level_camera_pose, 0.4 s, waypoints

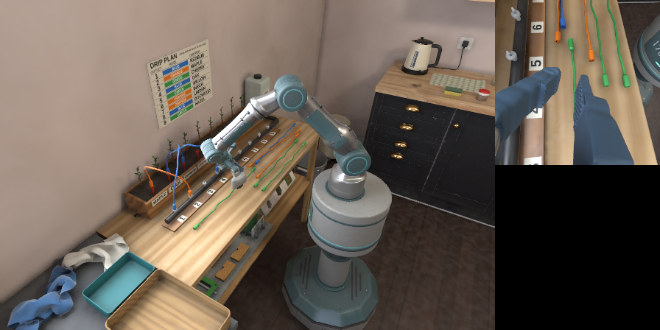R -44 909 1185, 41 76 50, 65 15 -75, 24. Base. Camera 1001, -1 60 80, 100 1 0
R489727546541576550565515425024 B500500500

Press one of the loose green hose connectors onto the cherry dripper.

R504730570547552571584496446024
